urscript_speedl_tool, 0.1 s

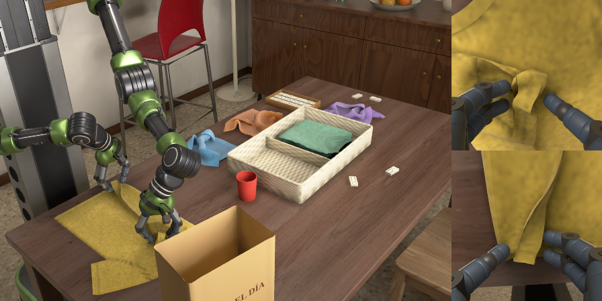R -383 838 1237, 0 100 0, -67 0 -74, 36, tips 0 -27 145, 12 26 146, -12 26 147. L -209 836 976, -4 100 3, -94 -3 -34, 37, tips 0 27 145, 12 -26 146, -12 -26 146. Base. Camera 864, -2 51 86, 100 4 0

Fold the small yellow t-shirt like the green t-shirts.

speedl(in_tool([0.005, 0.034, 0.010, -0.24, -0.01, -0.03]), a=5) # right
rq_move(180) # right
set_thumb([0.000, 0.000, 0.000]) # right
set_index([0.000, 0.000, 0.000]) # right
set_middle([0.000, 0.000, 0.000]) # right
speedl(in_tool([-0.004, 0.028, 0.006, -0.21, 0.06, 0.01]), a=5) # left
rq_move(180) # left
set_thumb([0.000, 0.000, 0.000]) # left
set_index([0.000, 0.000, 0.000]) # left
set_middle([0.000, 0.000, 0.000]) # left
set_base([0.000, 0.000, 0.00])
